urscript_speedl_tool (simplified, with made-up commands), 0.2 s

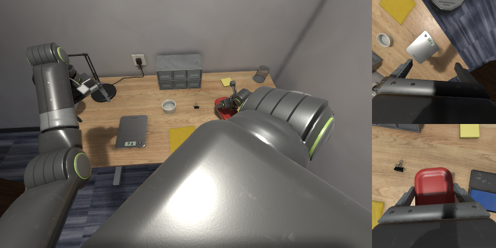R 232 725 592, -16 85 50, 94 -2 33, 97. L -345 456 354, 3 100 0, -66 2 -75, 110. Camera 1546, 0 85 53, 100 0 0

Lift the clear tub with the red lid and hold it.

right: speedl(in_tool([0.033, -0.165, -0.085, 0.37, -0.28, -0.82]), a=5)
right: rq_move(53)
left: speedl(in_tool([-0.027, 0.045, 0.059, 0.56, 0.54, -0.16]), a=5)
left: rq_move(0)
